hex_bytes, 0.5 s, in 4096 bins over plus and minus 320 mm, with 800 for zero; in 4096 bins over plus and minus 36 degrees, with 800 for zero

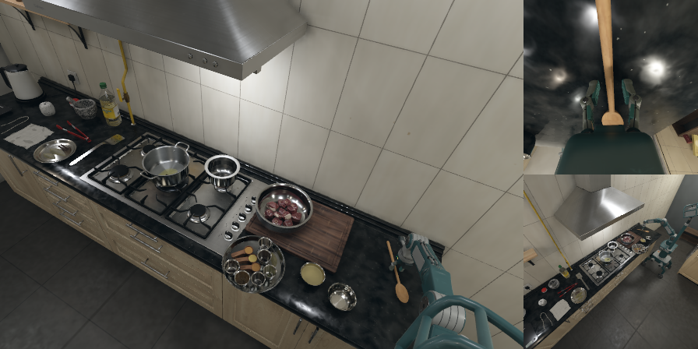R 701 1143 642, 0 100 0, 100 0 -9, 32. Base. Camera 2038, 6 69 72, 100 -9 0

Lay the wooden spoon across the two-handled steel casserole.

803800818800800800899800800800
